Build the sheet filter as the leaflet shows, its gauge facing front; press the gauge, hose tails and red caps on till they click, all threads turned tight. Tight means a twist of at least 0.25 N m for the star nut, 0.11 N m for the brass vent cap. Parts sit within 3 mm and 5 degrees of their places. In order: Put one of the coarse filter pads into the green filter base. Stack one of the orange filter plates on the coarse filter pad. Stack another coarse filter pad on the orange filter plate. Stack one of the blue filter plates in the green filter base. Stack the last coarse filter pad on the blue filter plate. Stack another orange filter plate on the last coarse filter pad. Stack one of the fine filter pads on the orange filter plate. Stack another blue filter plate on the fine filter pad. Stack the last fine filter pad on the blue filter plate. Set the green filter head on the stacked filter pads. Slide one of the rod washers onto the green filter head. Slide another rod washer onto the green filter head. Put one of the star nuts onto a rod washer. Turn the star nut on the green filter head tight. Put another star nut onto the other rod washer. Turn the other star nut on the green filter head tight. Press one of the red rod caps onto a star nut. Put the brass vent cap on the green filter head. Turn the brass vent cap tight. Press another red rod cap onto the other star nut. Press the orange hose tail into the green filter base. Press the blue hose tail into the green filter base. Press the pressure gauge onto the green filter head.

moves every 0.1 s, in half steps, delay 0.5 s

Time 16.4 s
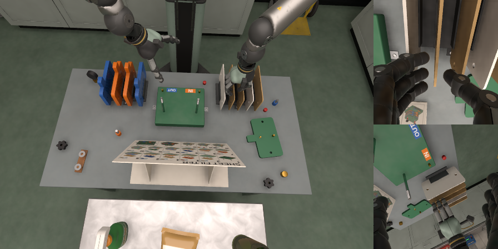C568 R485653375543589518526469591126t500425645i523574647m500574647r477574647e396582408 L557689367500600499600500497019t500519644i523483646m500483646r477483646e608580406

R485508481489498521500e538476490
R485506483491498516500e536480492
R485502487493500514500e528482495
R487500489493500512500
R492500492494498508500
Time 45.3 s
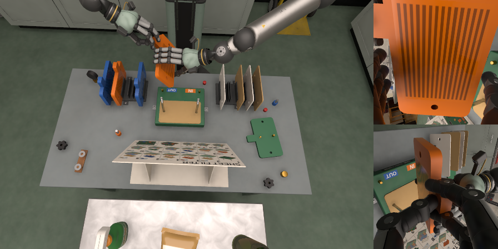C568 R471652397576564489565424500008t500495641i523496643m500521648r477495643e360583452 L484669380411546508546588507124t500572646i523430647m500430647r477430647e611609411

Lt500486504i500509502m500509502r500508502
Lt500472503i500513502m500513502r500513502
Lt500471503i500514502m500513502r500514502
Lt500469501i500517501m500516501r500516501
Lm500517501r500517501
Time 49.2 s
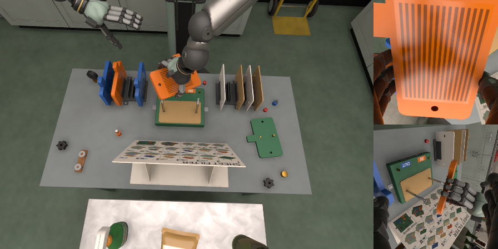C568 R449644396576564488564423500126t500425645i523574647m500574647r477574647e355585471 L489667361468592525538536415105t500564645i523441647m500441647r477442647e567569392

L507520488481526487500e464514502
L505524490485520489500e472528497
L504528496492512492500e482536495
L502516500496506496500
L502502502
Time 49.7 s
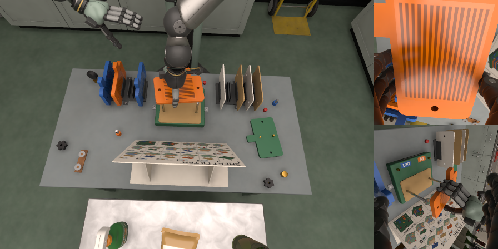C568 R449644397576564488564423500126t500425645i523574647m500574647r477574647e355585471 L490672355491599509510510401105t500564645i523441647m500441647r477442647e549564394

hold
hold
L502500506500500494500
L500504506501500490500
L498506506502500492500e472526501
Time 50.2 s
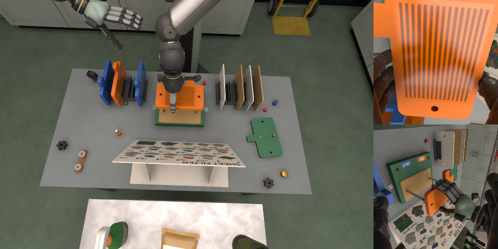C568 R449644396576564488564423500126t500425645i523574647m500574647r477574647e355585471 L491678352499600501497501400105t500564645i523441647m500441647r477442647e544569393

L500506504
L504506502
L506506502
L504506502
L502506502
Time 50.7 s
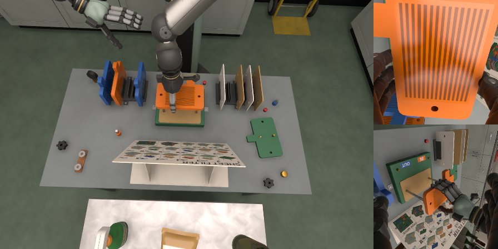C568 R449644397576564488564424500126t500425645i523574647m500574647r477574647e355585471 L491679352504600502497502400105t500564645i523441647m500441647r477442647e541570394

L500502504
hold
hold
hold
hold
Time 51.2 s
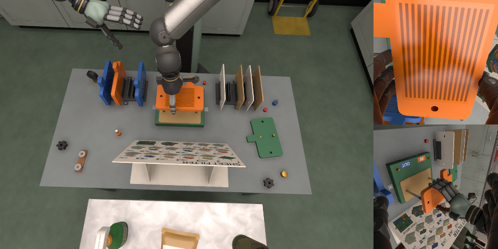C568 R449644397576564488564424500126t500425645i523574647m500574647r477574647e355585471 L491682352504600502497502400105t500564645i523441647m500441647r477442647e540573394

L502500504
L502510504
L500548504e490552497
L500578504e486582497
L502558504
hold
Lt500484502i500508500m500508500r500508501
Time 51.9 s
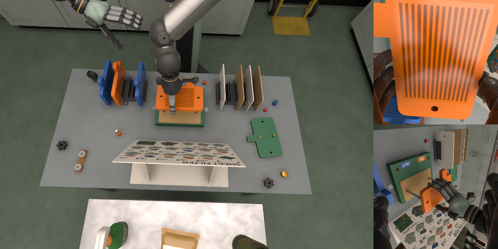C568 R449644397576564488564423500126t500425645i523574647m500574647r477574647e355585471 L491683353504600502497502400105t500564645i523441647m500441647r477442647e540574393

R502498506500500500500
hold
hold
L502520502t500486502i500506501m500506501r500506501
L500542502t500488502e484548507
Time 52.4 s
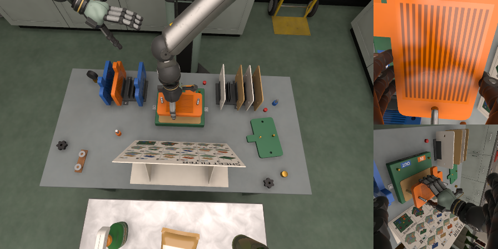C568 R449644396576564489564423500126t500425645i523574647m500574647r477574647e355585471 L491695352504600502497502400105t500565645i523442647m500442647r477442647e539586393

R502498502 L500558504i500506501m500505501r500505501e482562509
L502562504e481564511
L500554504t500487502m500506501r500506501e481558515
L500536504i500507501m500507501r500507501
L500516504t500486502
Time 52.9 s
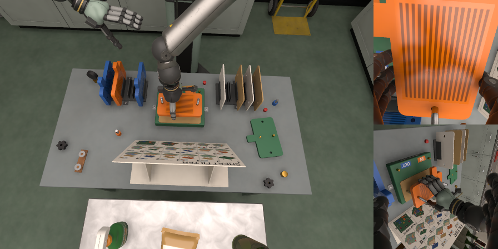C568 R449644397576564489564423500126t500425645i523574647m500574647r477574647e355585471 L491698353504600502497502400105t500565645i523441646m500441646r477442647e538587393

L502502504t500485502i500508501
hold
hold
L502498504t500489502i500506501m500506501r500506501
Lt500496501i500502500m500502500r500502500
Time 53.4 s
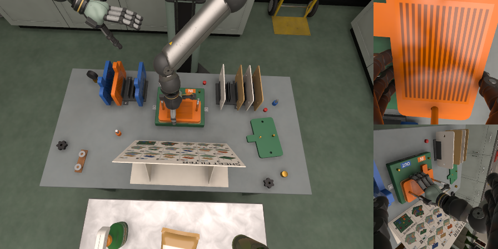C568 R449644396576564489564423500126t500425645i523574647m500574647r477574647e355585471 L491712352505600502497502400105t500565645i523441647m500441647r477441647e535601395

Lt500501500i500499500m500499500r500499500
hold
L502498502i500499500m500499500r500499500
Lt500501500i500499500m500499500r500499500
Lt500503500i500497500m500497500r500497500
Lt500506500i500493500m500493500r500493500
Lt500507500i500490500m500490500r500490500
Lt500504500
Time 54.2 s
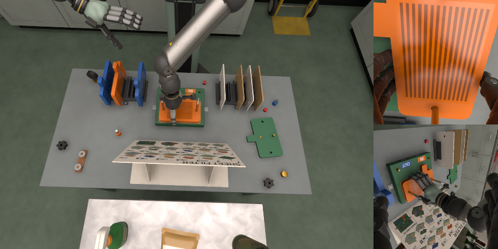C568 R449644397576564489564423500126t500425645i523574647m500574647r477574647e355585471 L491713353505600502497502400108t500567645i523440646m500440647r477440647e535602396

Lt500501500
hold
L504498502
hold
hold
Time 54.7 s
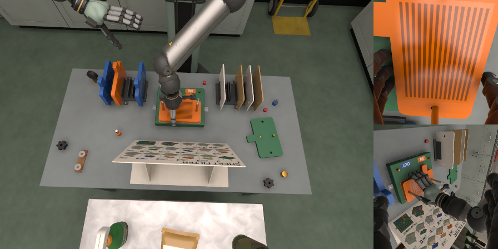C568 R449644397576564489564423500126t500425645i523574647m500574647r477574647e355585471 L491713353505600502497502400124t500573645i523431646m500431647r477432647e534602396

hold
L504472504t500496500i500504500m500504500r500503500
L502444504t500492500i500508500m500507500r500507500
L502420504t500489500i500510500m500510500r500510500
L502404506t500489500i500511500m500510500r500511500
L504398504t500492500i500511500m500511500r500511500
L506398504502498500500t500493500i500511500m500511500r500511500
L518410505500490500500t500495500i500511500m500512500r500511500
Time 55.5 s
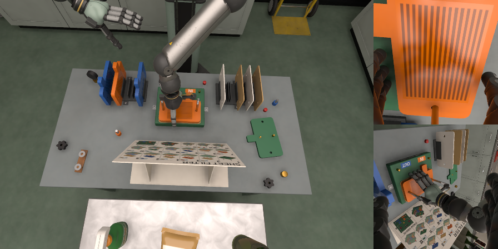C568 R449644396576564489564423500126t500425645i523574647m500574647r477574647e355585471 L491711353505600502497502400125t500572645i523430646m500430647r477430647e536600395

L534426506500480500500t500494500i500512500m500512500r500511500e544448496
L555460511500470500500t500493500i500512500m500512500r500512500e554456497
L571488514500460500500t500492500i500512500m500512500r500512500
L585502518500452502500t500490500i500512500m500512500r500512500
L591504517498448502500t500490500i500512500m500512500r500512500
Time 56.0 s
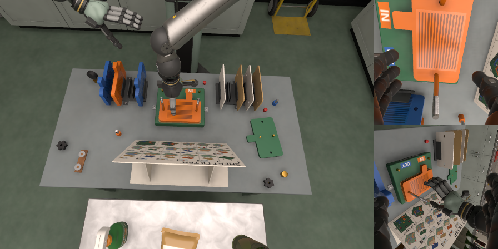C568 R449644397576564489564423500126t500425645i523574647m500574647r477574647e355585471 L491686353504600502498502400095t500559645i523446647m500446647r477446647e543584392

L591504517498448500500t500490500i500512500m500512500r500512500e587498508
L589504519498448500500t500490500i500512500m500512500r500512500e575490512
L591504519500448500500t500490500i500512500m500512500r500512500e579496516
L589504517500448502500t500489500i500505500m500505500r500506500e585504522
L591506517498448502500t500488500i500505500m500505500r500506500
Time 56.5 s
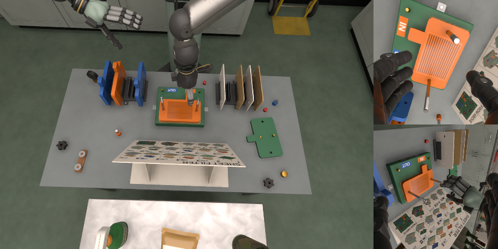C568 R449644397576564489564423500126t500425645i523574647m500574647r477574647e355585471 L506676356503600502529501404069t500550645i523463647m500463647r477463647e562575391

L591506517498448500500t500488500i500503500
L591504517498448500500t500487500
L589504519498448500500t500496498m500503499r500503499
L585504520498452500500t500489496i500506498m500507498r500506498
L579506516498454500500t500497500i500501500m500501500r500500499
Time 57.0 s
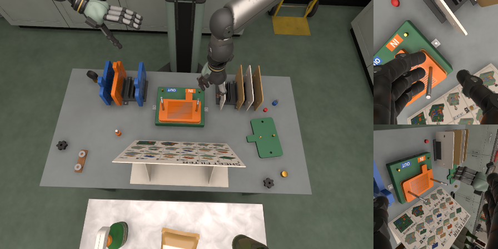C568 R449644397576564489564423500126t500425645i523574647m500574647r477574647e355585471 L531677360501600501572500430040t500537645i523479647m500479647r477479647e587575396

L571516514500458500500t500498500i500501500m500501500r500501500e546510532
L559528513500466500500t500492498i500503499m500503499r500503499e535512526
L536542508500480500500t500500501i500498501m500498501r500498501
L514548503500492500500t500500501m500497501
L504530500i500497501e500526496
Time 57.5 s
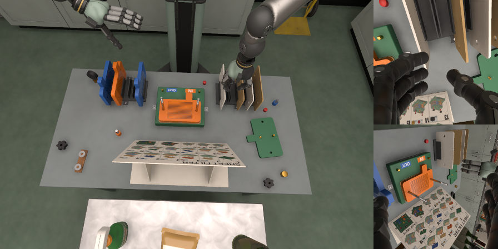C568 R449644397576564489564423500126t500425645i523574647m500574647r477574647e355585471 L555679365500600500596500472022t500523644i523483646m500483646r477484646e609578406

Lm500498500
hold
L500500504
hold
L498512502
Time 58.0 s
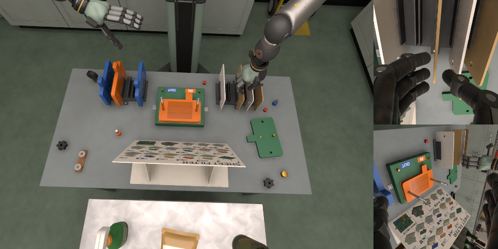C568 R449644397576564489564424500126t500425645i523574647m500574647r477574647e355585471 L568688367500600500600500498017t500519644i523484647m500484646r477484646e616583412

L498526502
L500532502
L500528502
L500516502
L500504502
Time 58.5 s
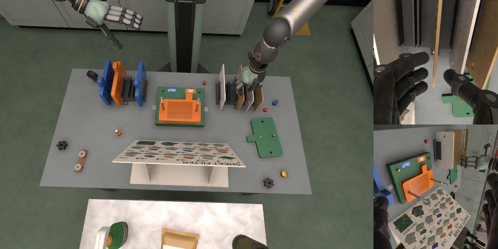C568 R449644397576564489564423500126t500425645i523574647m500574647r477574647e355585471 L568690367500600499600500498020t500520645i523482647m500482647r477482647e617585412

hold
hold
hold
hold
hold
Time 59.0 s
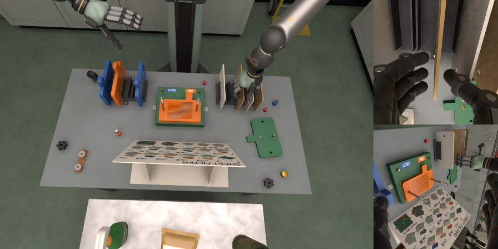C568 R449644396576564489564423500126t500425645i523574647m500574647r477574647e355585471 L567697367500600500600500498020t500520645i523482647m500482647r477482647e615589411

L500500502
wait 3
Lt500497500i500504500m500503500r500503500
Lt500495500i500505500m500505500r500505500
Li500505500
Lt500495500i500505500m500505500r500505500
Lt500495500i500505500m500505500r500505500
Lt500495500i500505500m500505500r500505500
Lt500495500i500506500m500505500r500505500
